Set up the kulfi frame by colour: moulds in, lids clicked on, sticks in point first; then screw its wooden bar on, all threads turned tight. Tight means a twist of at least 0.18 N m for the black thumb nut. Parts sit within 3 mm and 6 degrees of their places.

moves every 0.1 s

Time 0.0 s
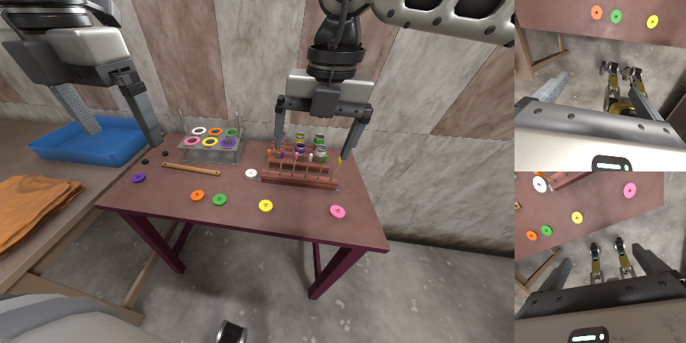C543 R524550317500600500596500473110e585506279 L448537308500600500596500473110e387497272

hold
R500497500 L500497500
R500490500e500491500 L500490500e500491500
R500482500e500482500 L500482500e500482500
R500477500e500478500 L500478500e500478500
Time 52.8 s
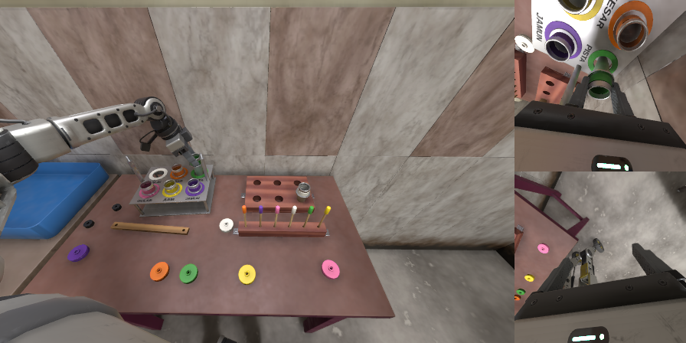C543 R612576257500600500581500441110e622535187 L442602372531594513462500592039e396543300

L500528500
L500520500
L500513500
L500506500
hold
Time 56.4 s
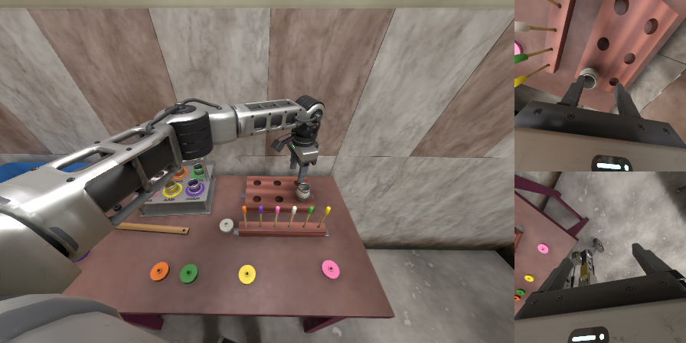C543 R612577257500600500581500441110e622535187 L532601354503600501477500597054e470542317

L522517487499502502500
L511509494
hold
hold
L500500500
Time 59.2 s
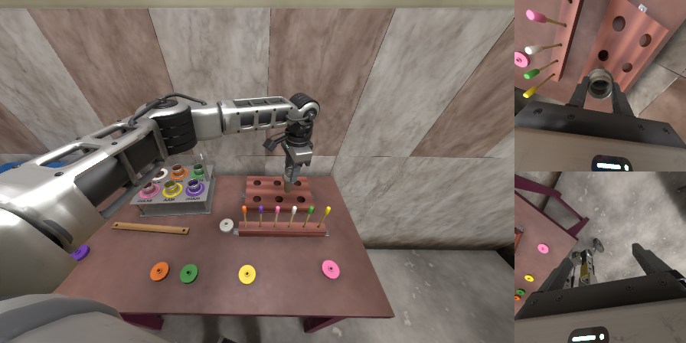C543 R612577257500600500581500441110e622535187 L523598350500600501478499598039e460540320

L449489501
L450490501
L450490501
L449490501
L449490502
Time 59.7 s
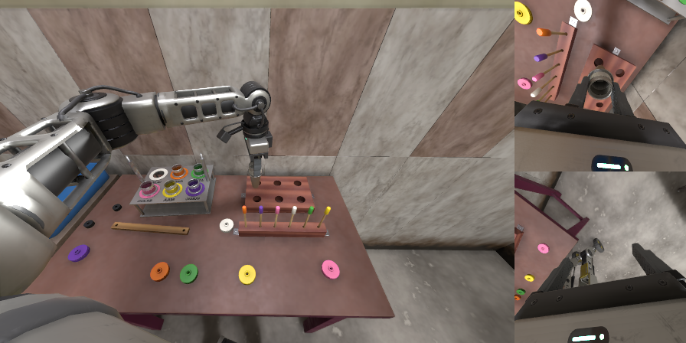C543 R612577257500600500581500441110e622535187 L495592350500600501478499598039e432537320

L450490502
L450490501
L450489501e461491484
L450489501
L450489501
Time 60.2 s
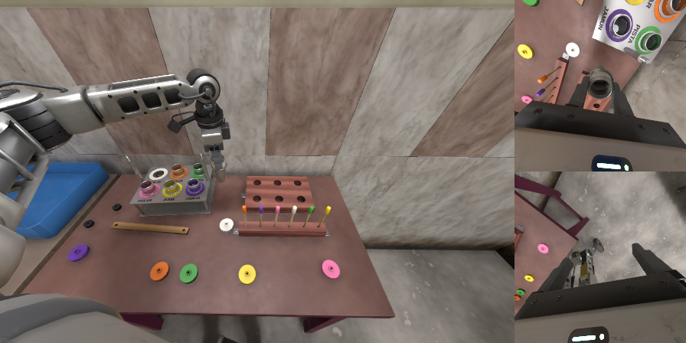C543 R612576257500600500581500441110e622535187 L467586351500600501478500598039e409533311

L450490502
L450490502
L450490501
L450491502
L449493504
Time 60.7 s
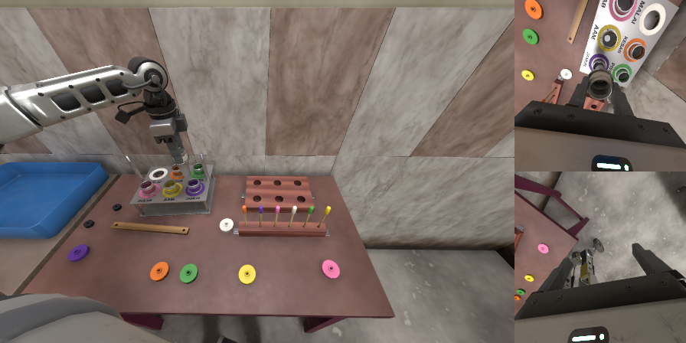C543 R612576257500600500581500441110e622535187 L439581352500600500478500598039e393532298

L450498509
L451503513
L454510517
L457516521
L462522525
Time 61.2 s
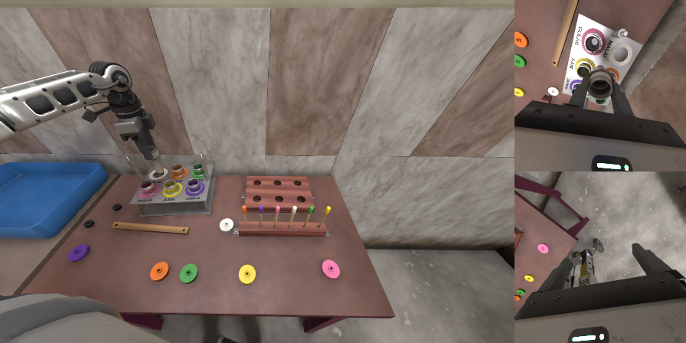C543 R612576257500600500581500441110e622535187 L413585360501600500478500598039e388533292

L468525527e509501512
L476522523e511502512
L483515518
L492508510
hold
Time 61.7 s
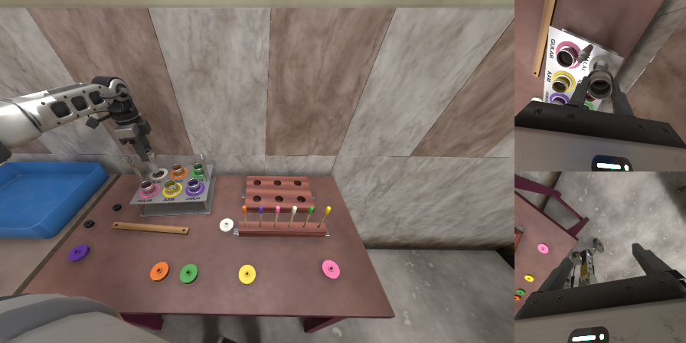C543 R612577257500600500581500441110e622535187 L403594370500600500478500598039e393535298

L501500500
hold
hold
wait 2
L501509501
L501519502
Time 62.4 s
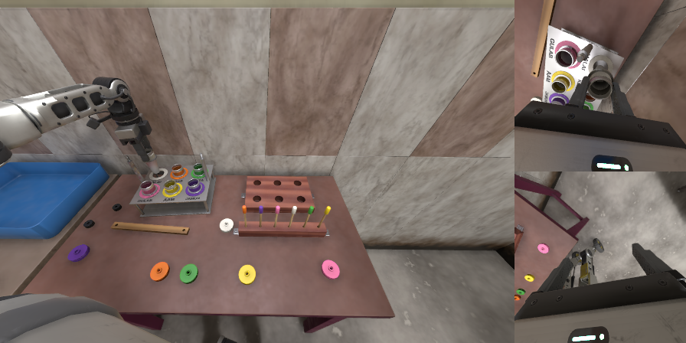C543 R612577257500600500581500441110e622535187 L403596370500600500478500598039e393535298

L501528502
L500532500
L500530500
L500525500
L500518500
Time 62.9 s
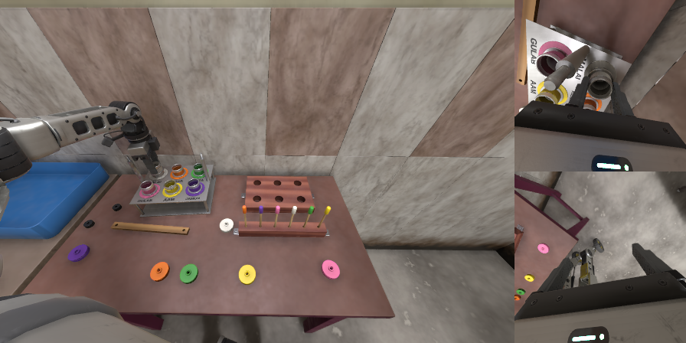C543 R612576257500600500581500441110e622535187 L403610370500600500478500598039e395541300

L500512500
hold
hold
hold
L500502500500500500513
